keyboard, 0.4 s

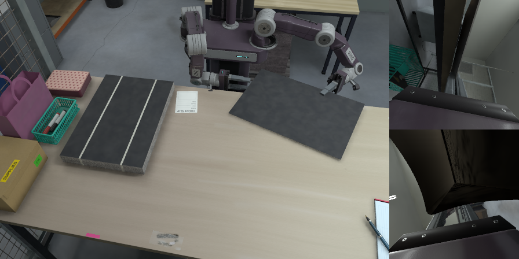R 220 1122 1244, 97 0 -25, 1 100 3, 44. L 570 1117 1151, -76 2 -65, -1 -100 -1, 2. Camera 1891, -3 76 65, 100 4 0

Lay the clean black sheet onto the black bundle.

R> d27 s12 e1 L> x2
